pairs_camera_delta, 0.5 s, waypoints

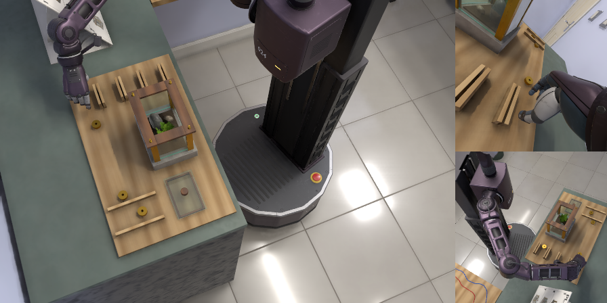R -392 -148 1334, -2 42 91, 19 89 -41, 23, tips 12 14 104, 13 64 106, 5 36 62, -8 34 56, -18 33 51. Base. Camera 2066, 2 -42 -91

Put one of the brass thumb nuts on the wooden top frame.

position x=+15 y=+19 z=-50 rotation rx=-0.4 ry=+6.7 rz=+14.3 thumb thumb_x=+0 thumb_y=+0 thumb_z=+0 index index_x=+0 index_y=+0 index_z=+0 middle middle_x=+0 middle_y=+0 middle_z=+0 ring ring_x=+0 ring_y=+0 ring_z=-1 little little_x=+0 little_y=+0 little_z=+0 | base forward=+0 left=+0 turn_left=+0.0
